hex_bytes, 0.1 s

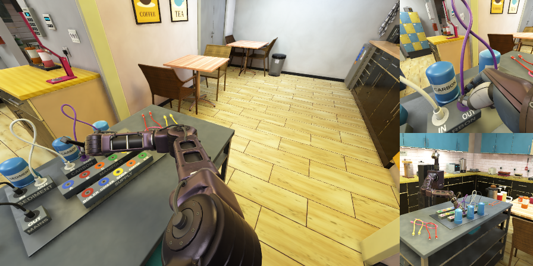R -460 437 450, -71 70 -9, -14 -1 99, 0, tips 15 34 104, 15 50 106, 5 37 53, -8 34 48, -18 34 43. Base. Head -78 37. Camera 507, 0 60 80, 100 0 0

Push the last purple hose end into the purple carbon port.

8017FB800800800800FFF800800800800800800800800800800800800800800800800800800800800
